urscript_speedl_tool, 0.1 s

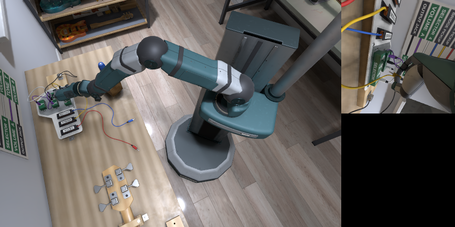R -502 810 504, -64 43 64, -74 -10 -67, 0, tips 17 36 106, 19 55 108, 6 46 62. Base. Camera 1712, 3 90 43, 100 -3 0

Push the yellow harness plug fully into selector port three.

speedl(in_tool([0.005, 0.008, 0.052, -0.03, -0.29, -0.26]), a=5)
rq_move(255)
set_thumb([0.000, -0.019, 0.014])
set_index([0.000, 0.014, 0.014])
set_middle([0.000, 0.000, 0.000])
set_base([0.000, 0.000, 0.00])
